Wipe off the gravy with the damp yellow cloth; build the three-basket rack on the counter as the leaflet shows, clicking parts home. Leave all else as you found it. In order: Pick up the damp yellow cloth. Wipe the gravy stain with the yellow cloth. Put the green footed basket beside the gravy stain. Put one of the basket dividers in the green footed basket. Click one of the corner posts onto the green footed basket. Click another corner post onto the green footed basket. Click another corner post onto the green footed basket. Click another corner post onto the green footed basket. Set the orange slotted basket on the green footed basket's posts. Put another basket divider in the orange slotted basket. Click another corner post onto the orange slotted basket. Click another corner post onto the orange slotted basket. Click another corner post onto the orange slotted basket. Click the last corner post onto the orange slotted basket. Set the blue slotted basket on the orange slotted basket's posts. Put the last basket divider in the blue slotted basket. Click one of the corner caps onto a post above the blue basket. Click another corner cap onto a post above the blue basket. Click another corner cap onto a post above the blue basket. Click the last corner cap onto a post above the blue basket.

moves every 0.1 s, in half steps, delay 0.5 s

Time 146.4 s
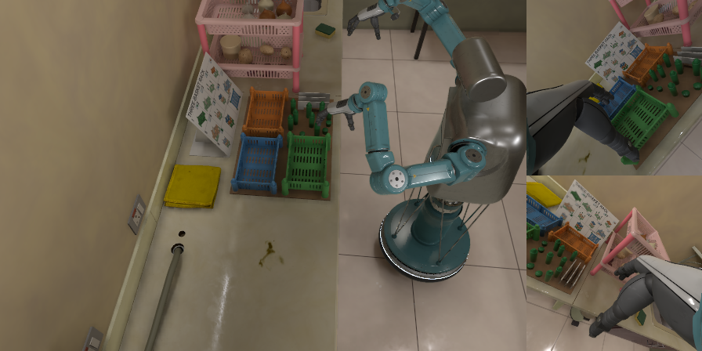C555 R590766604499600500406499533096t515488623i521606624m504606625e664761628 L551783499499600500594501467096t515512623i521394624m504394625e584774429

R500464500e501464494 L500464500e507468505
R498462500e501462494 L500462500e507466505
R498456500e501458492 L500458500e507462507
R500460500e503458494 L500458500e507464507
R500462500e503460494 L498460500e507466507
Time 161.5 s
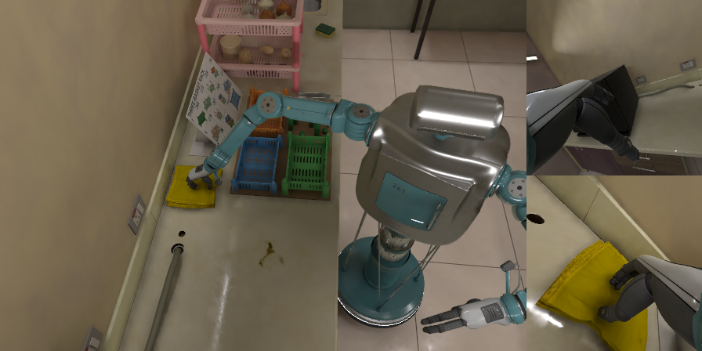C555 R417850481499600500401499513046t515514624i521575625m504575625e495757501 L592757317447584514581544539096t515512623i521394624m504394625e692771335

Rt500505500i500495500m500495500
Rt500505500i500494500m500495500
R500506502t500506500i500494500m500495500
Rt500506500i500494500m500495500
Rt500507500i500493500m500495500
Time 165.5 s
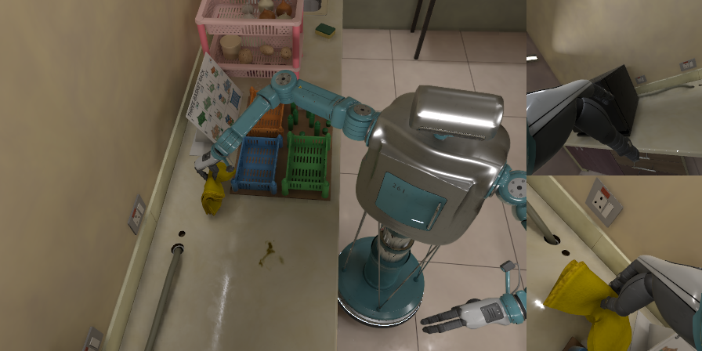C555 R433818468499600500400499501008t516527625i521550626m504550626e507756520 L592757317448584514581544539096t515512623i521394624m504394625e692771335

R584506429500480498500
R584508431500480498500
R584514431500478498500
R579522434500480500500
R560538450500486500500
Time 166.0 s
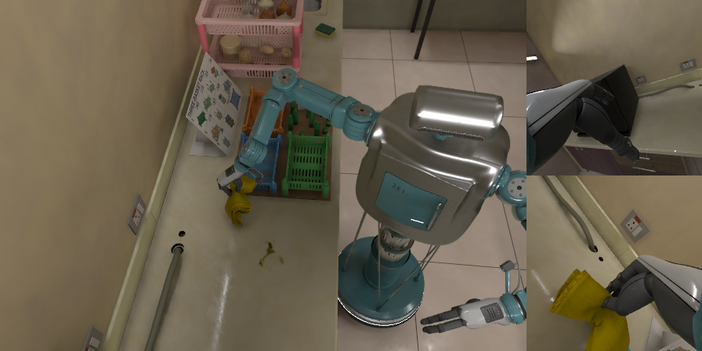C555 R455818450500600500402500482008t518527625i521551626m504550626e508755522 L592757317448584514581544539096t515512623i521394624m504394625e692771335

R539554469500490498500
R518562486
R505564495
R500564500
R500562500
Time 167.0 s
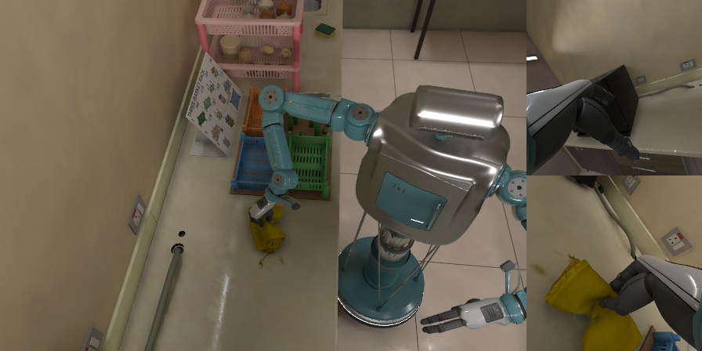C555 R480838430501600500407501462007t519527625i521551626m504549626e497756505 L592757317448584514581544539096t515512623i521394624m504394625e692771335

hold
hold
hold
hold
hold
R500508500
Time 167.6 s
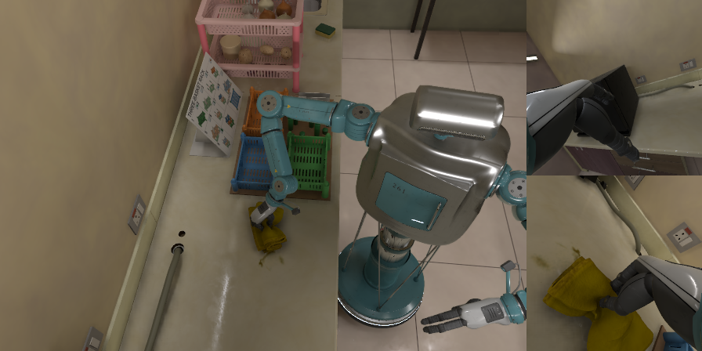C555 R480845429501600500408501462007t519527625i521551626m504549625e495757501 L592757317447584514581544539096t515512623i521394624m504394625e692771335

R499510490
R498510482
R495510478
R497510474
R496510466
R492510453
R490510433
R490510417
R489510411
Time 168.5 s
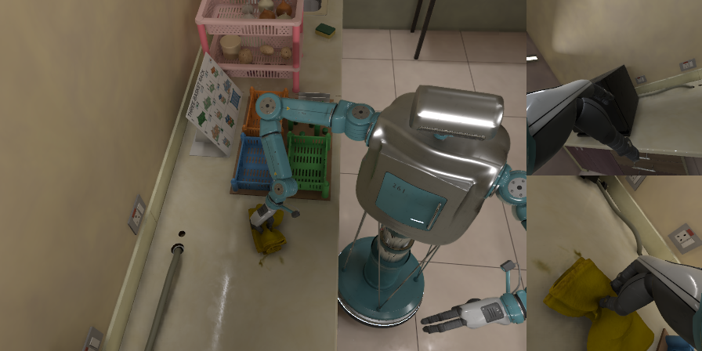C555 R480845426501600500407501462007t519527625i521551626m504549625e493758497 L592757317447584514581544539096t515512623i521394624m504394625e692771335

R489510411
R489512411
R498512420
R521512443
R536512481
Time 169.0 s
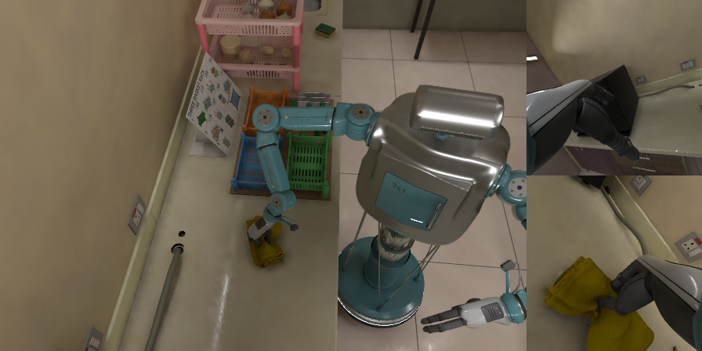C555 R478845412501600500407501462007t519527625i521551626m504549625e490759483 L592757317447584514581544539096t515512623i521394624m504394625e692771335

R532512532
R521514574
R516514595
R514514599
R514516597
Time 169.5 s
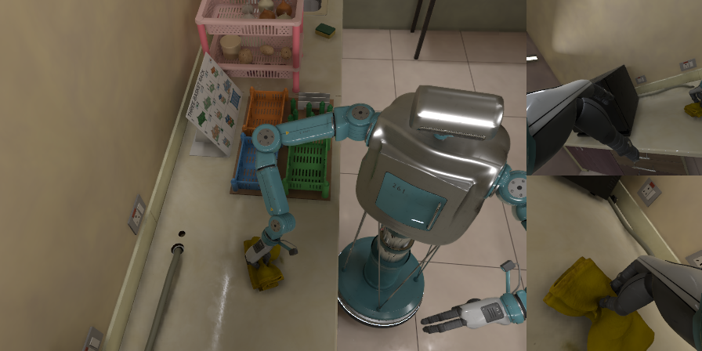C555 R477845391501600500407501462007t519527625i521551626m504549625e489761464 L592757317448584514581544539096t515512623i521394624m504394625e692771335

R516516597
R520514596
R525514571
R528516517
R526514463
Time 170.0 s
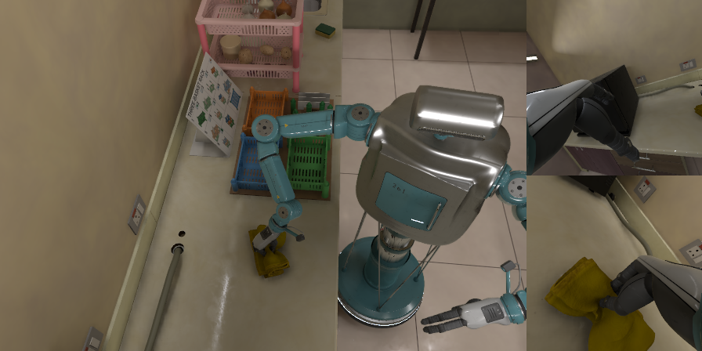C555 R483845406500600499408500462007t519528625i521551626m504549625e489761479 L592757317447584514581544539096t515512623i521394624m504394625e692771335

R513512428
R497512414
R489512411
R489512411
R489512411
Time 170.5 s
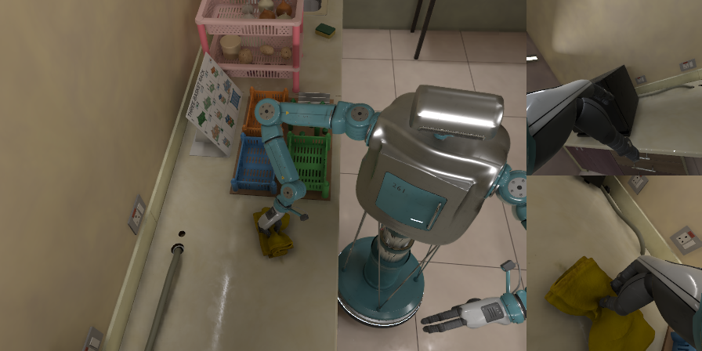C555 R487846423500600499407500462007t519528625i521551626m504549625e492761493 L592757318447584514581544539096t515512623i521394624m504394625e692771335

R496512418
R516512434
R532512466
R531514522
R525514570
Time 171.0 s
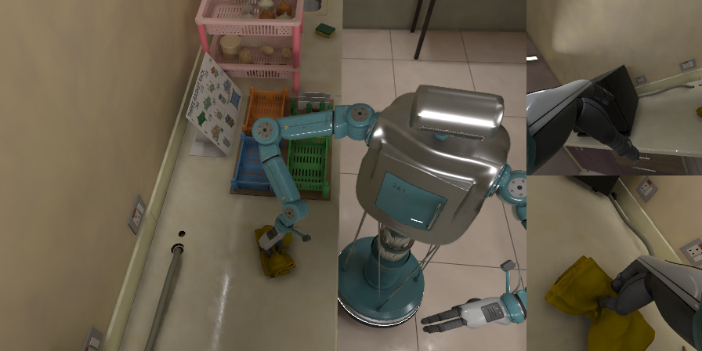C555 R487846402501600500407501462007t519527625i521551626m504548625e489764474 L592757318447584514581544539096t515512623i521394624m504394625e692771335

R518514595
R514514599
R514516599
R514516597
R515514593
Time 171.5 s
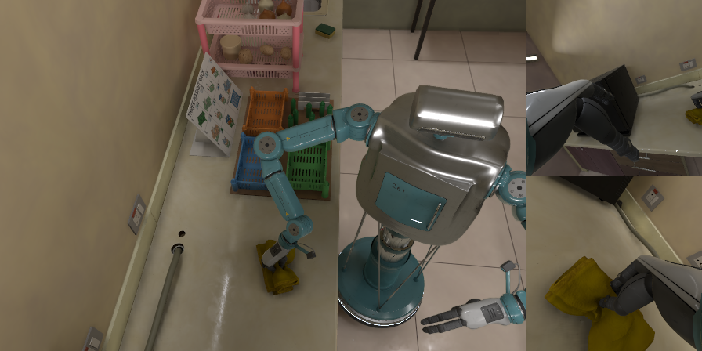C555 R491845390501600500408500462007t519528625i521551626m504549625e490767463 L592757317448584514581544539096t515512623i521394624m504394625e692771335

R518514564
R520516502
R519514445
R514512416
R505512409
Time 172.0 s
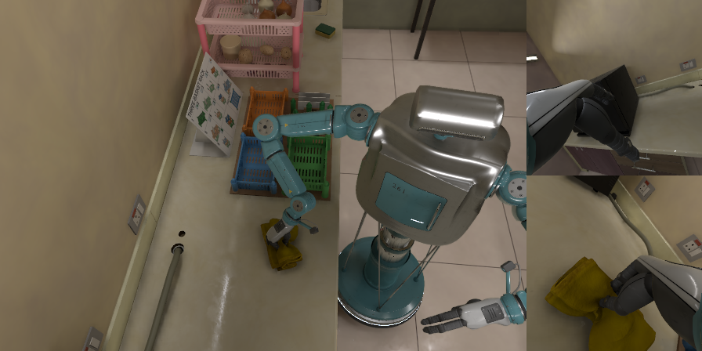C555 R495846413501600499408500462007t519528625i521551626m504549625e490765483 L592757317447584514581544539096t515512623i521394624m504394625e692771335

R497512412
R492512418
R492512434
R495512456
R497512478
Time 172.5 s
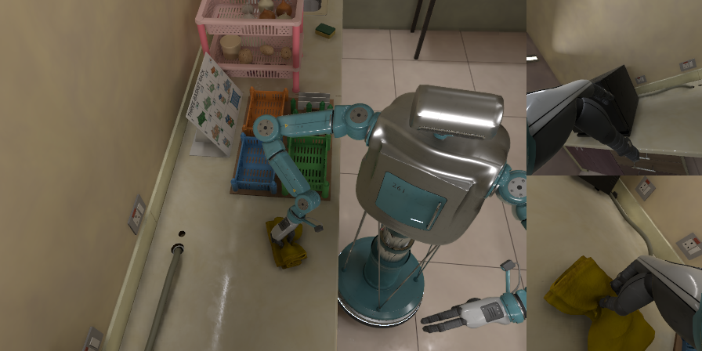C555 R498846410501600500407501462007t519527625i521551626m504548625e490767479 L592757317447584514581544539096t515512623i521394624m504394625e692771335

hold
hold
R500512500
R498500498
R500488500
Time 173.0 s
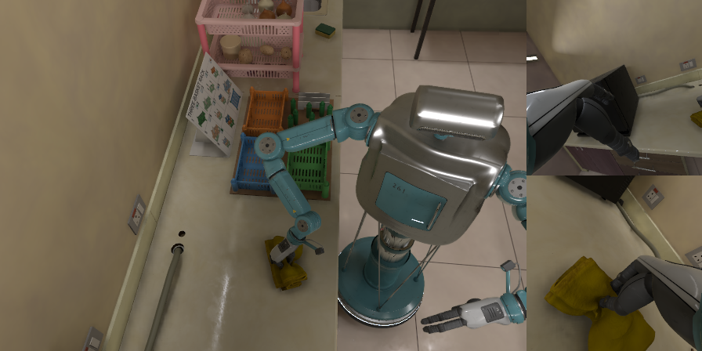C555 R497846392501600500407501462007t519527625i521551626m504548625e491770463 L592757317447584514581544539096t515512623i521394624m504394625e692771335

R500476502
R500450502t502547477
R500422502
R497408504e490456519
R489408511500502500500e491454525
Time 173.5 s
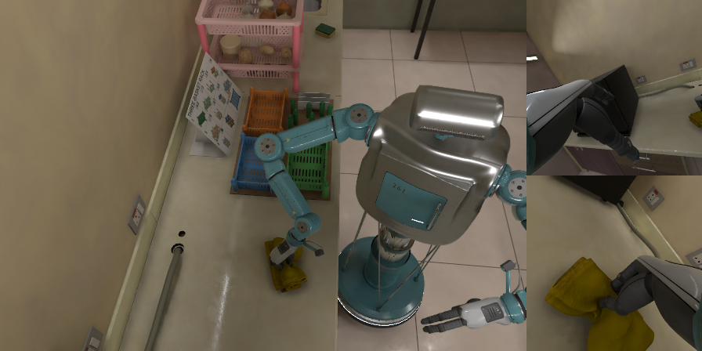C555 R497845391501600500408501462007t519527625i521551626m504549625e491770462 L592757317447584514581544539096t515512623i521394624m504394625e692771335

R466428536500506500500e494462551
R441456564500510500500e500476579
R427476579500512500500e506482594
R423486582500514500500e511484593
R423492582500514502500
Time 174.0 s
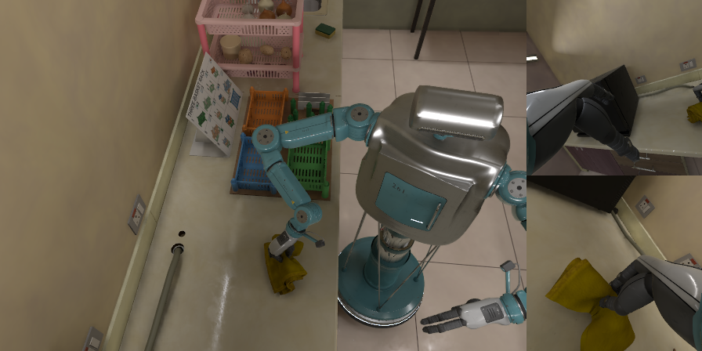C555 R496827391501600500407501462007t519527625i521551626m504549626e489764465 L592757317447584514581544539096t515512623i521394624m504394625e692771335

R423494582502514502500
R422496584502514500500
R422498584500514500500
R424498584500514502500
R425498582500514502500
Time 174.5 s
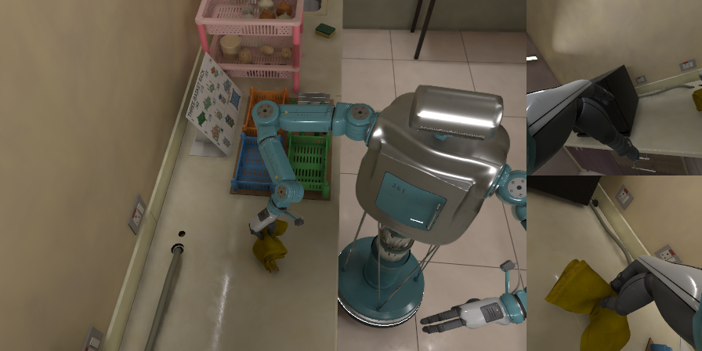C555 R480818409501600499404501472007t518527625i521551626m504549626e490757485 L592757317447584514581544539096t515512623i521394624m504394625e692771335

R423500582500514502500
R423502582500514500500
R423502582500514500500
R423502582500514502500
R423502582500514502500
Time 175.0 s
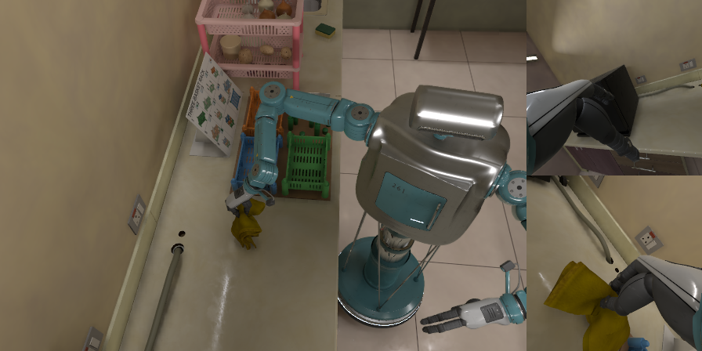C555 R459817431500600500401500484007t518527625i521551626m504549626e496754505 L592757317447584514581544539096t515512623i521394624m504394625e692771335

R423504582500514500500e507502509
R423508582500514500500e502506504
R423510582500514502500
R425514582500514502500
R427520579500514502500
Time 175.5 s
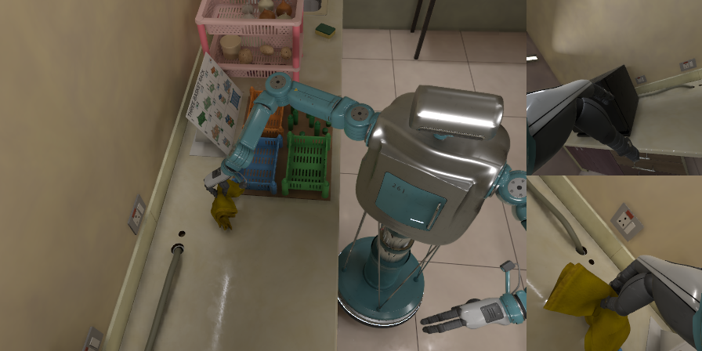C555 R439818453500600500400500497008t517527625i521551626m504550626e502752514 L592757317447584514581544539096t515512623i521394624m504394625e692771335

R445540559500512502500
R468562534
R486574514
R497574504e484516470
R500562500e484512472
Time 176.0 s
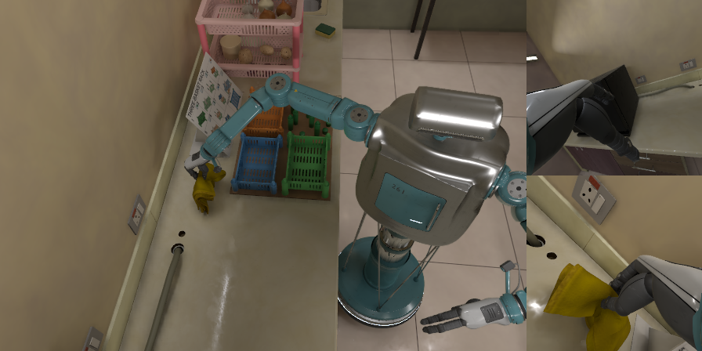C555 R419820475500600500400500509008t516527625i521551626m504550626e502753514 L592757317448584514581544539096t515512623i521394624m504394625e692772335

R500548500e487510475
R500538498
R500532500
R502524500
hold
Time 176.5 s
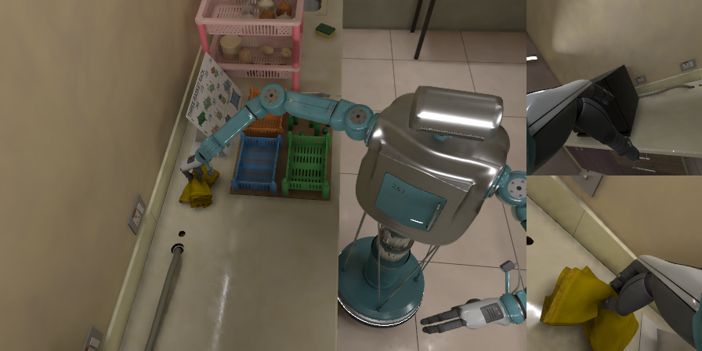C555 R412837482500600500401500513008t515528625i521551626m504550626e497757507 L592757317447584514581544539096t515512623i521394624m504394625e692772335

hold
hold
R498502500
hold
hold
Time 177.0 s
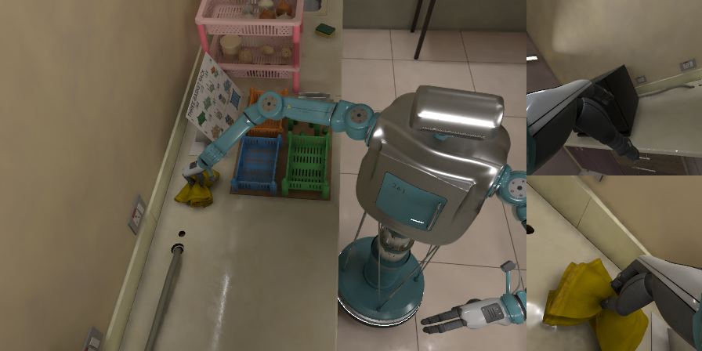C555 R412844482499600500401499513007t515528625i521550626m504550626e495760502 L592757317447584514581544539096t515512623i521394624m504394625e692771335

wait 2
Rt504543482i496474486m501488493
Rt501520495i499498498m500509500
Rt499485501i500531502m499530501
Rt499470500i500541500m498540500
Rt500465498i499539497m499535498
Rt500471496i499524496m500528496
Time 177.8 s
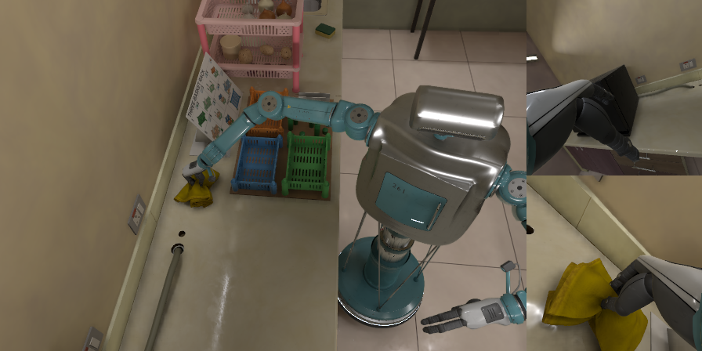C555 R412844482499600500401499513008t515528625i521550626m504550626e495759502 L592757317447584514581544539096t515512623i521394624m504394625e692771335

Rt500482495i499507498m500512497
Rt500498499i500499500m500501500
Rt500507502m500495502
Rm500496501
Rt500505501
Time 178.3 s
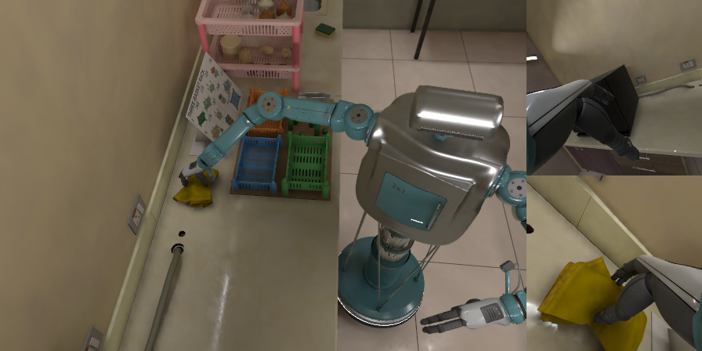C555 R412845482499600500401499513078t515500625i521593626m504592626e495760502 L591757317448584514581544539096t515512623i521394624m504394625e692771335

hold
Rt500501500
hold
hold
R500486500
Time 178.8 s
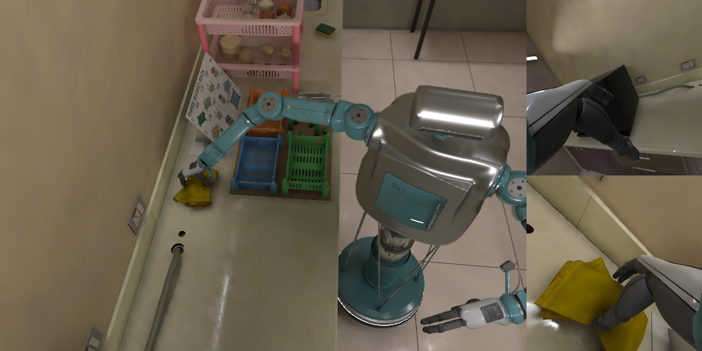C555 R412845482499600500401499513084t515496624i521596625m504596625e495760502 L592757317448584514581544539096t515512623i521394624m504394625e692771335

R502472500
R502456498
R506444497500500498500
R526434481500494498500
R552434463500486496500
R572448449500480496500
R583466441499478494500
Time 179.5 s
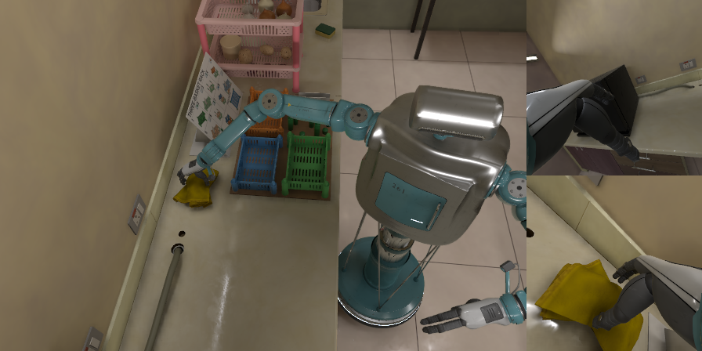C555 R412841482499600500401499513082t515498624i521596625m504596625e496759503 L592757317448584514581544539096t515512623i521394624m504394625e692771335

R589478437499478492500
R591484434501476492500t500503500i500496500m500497500
R593486434501476494500t500509500i500490500m500491500
R593488434499476492500t500512500i500486500m500487500e508504513
R591490434501476492500t500512500i500487500m500488500
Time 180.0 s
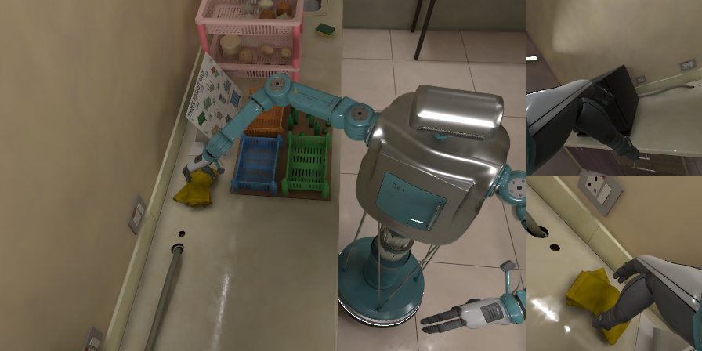C555 R424826473501600500400501503082t515498624i521595625m504596625e502753514 L592757317447584514581544539096t515512623i521394624m504394625e692771335

R591490434501476492500t500511500i500487500m500488500
R591492434501476494500t500511500i500488500m500488500
R591492434501476494500t500510500i500489500m500488500
R589492435501478494500t500509500i500496500m500495500
R583494441501480494500t500503500i500497500m500495500
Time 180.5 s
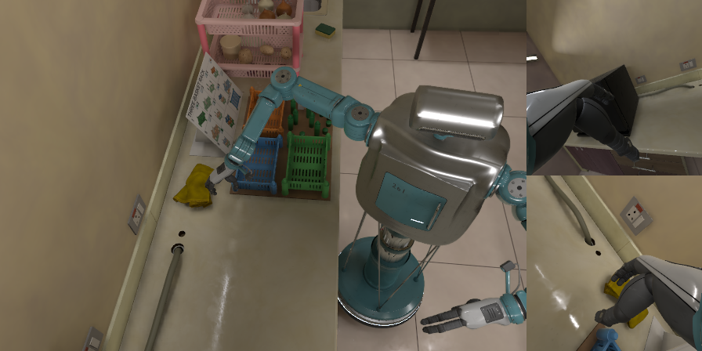C555 R448821456507600501402507481061t515508624i521583625m504585625e507752521 L592757317448584514581544539096t515512623i521394624m504394625e692771335

R563496454501484494500t500503500
R542496469501488496500m500499500
R522498485t501511497i500493498m500497499
Rt500502500i501500500m500499500
Rt500507498i500496499m500497499
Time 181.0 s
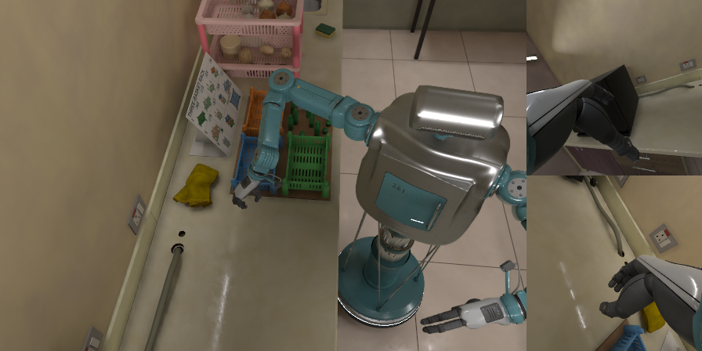C555 R472819439511599505408512462031t515523624i521569625m504570625e505752518 L592757317448584514581544539096t515512623i521394624m504394625e692771335

Rt499497501i500503501m500501501
hold
Ri500503501
hold
hold
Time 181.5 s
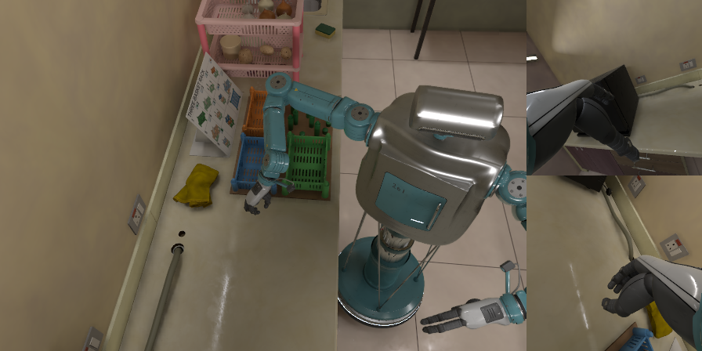C555 R480818434512599507412514455022t516529624i521565624m504566625e502753514 L592757317448584514581544539096t515512623i521394624m504394625e692771335

hold
B500500497
B500502488
B499504475
B498505462
B498507450
R500500500 B499508441
B499509434
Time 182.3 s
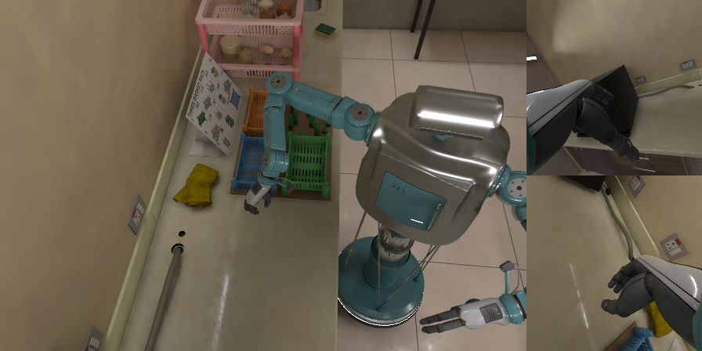C555 R480818435513599506411514456025t515527624i521567625m504567626e502753515 L591757317448584515581544539096t515512623i521394624m504394625e692771335

B498510430
B498511427
B498510427
B498510430
B498509436
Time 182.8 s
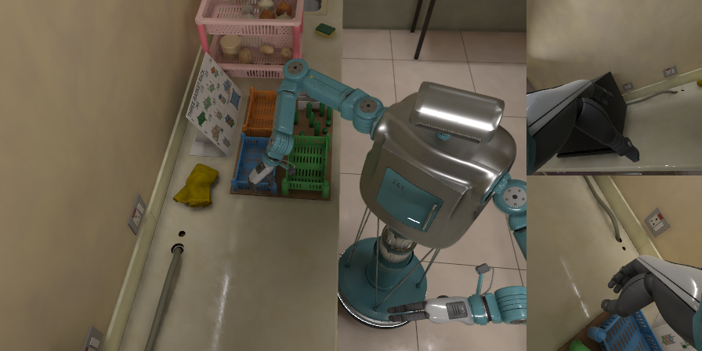C555 R484818458513599504405514473025t515527624i521567625m504567626e517753531 L572757323451584524587544524096t515512623i521394624m504394625e676771323

B498508443
B499506452
B499505464
B499503477
B499502489
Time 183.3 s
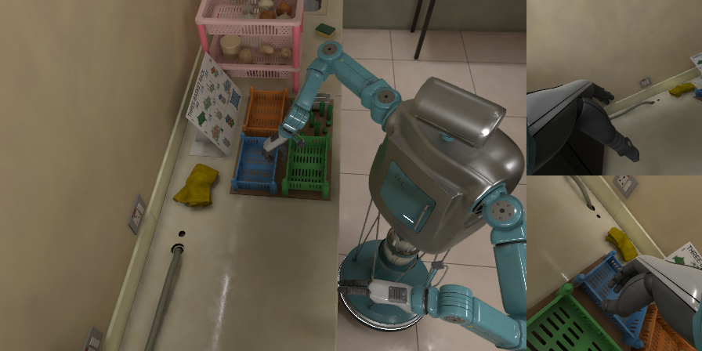C555 R498818492514599500401514500025t515527624i521567625m504567626e550753553 L545757338460584536590544499096t515512623i521394624m504394625e646771310

hold
hold
hold
hold
hold
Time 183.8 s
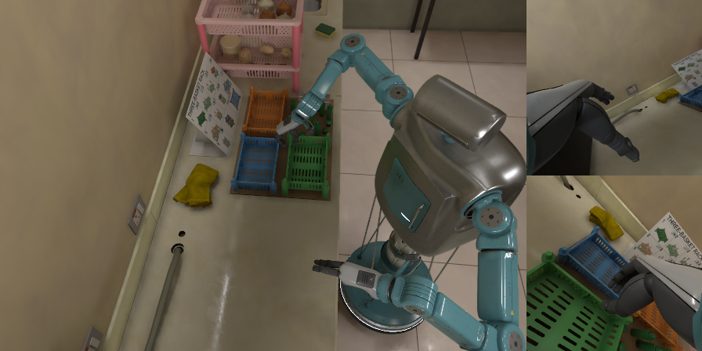C555 R509818508514599498402514514025t515527624i521567625m504567626e572753561 L533757349465584542589544486096t515512623i521394624m504394625e626771306

hold
hold
hold
R498520500
R498542500
R498556500500498500500
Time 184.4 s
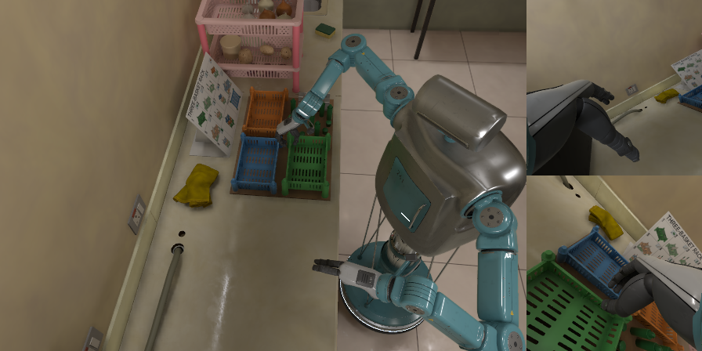C555 R509818508514599498402514514025t515527624i521567625m504567626e572753561 L533757348465584542589544486096t515512623i521394624m504394625e626771306

R496560500
R498558500
R500552502t500503500i500497500m500497500
R502542500t500505500i500495500m500494500
R500532500i500495500
R500518500t500504500i500495500m500494500
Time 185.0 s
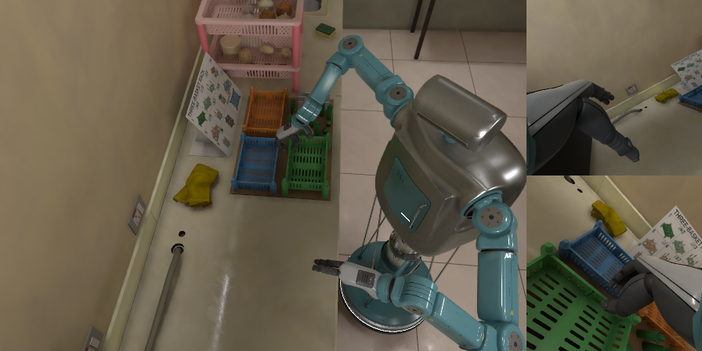C555 R508827508514599498402514513025t515527624i521567625m504567626e571753561 L533757348465584542589544486096t515512623i521394624m504394625e626771306

Rt500503500i500495500m500494500
Rt500503500i500495500m500494500
R500500500t500504500i500495500m500494500
Rt500504500i500494500m500494500
Rt500504500i500494500
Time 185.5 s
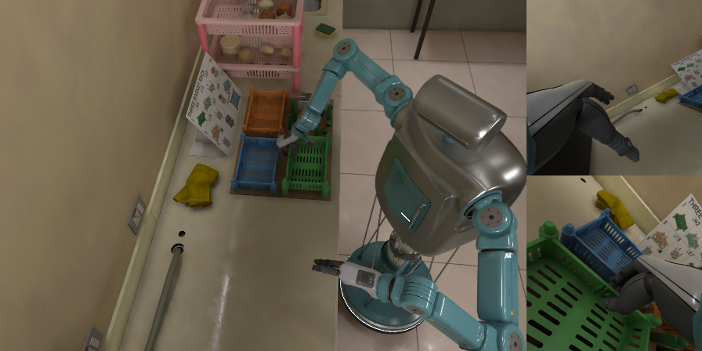C555 R508838508514599498402514513016t515531624i521562625m504562626e567756559 L533757348465584542589544486096t515512623i521394624m504394625e626771306

Rt500504500m500500499
Rt500503499i500497499m500498499
Rt501508497i499495497m500495498
Rt501514495i499491496m501493497
Rt502515494i499491496
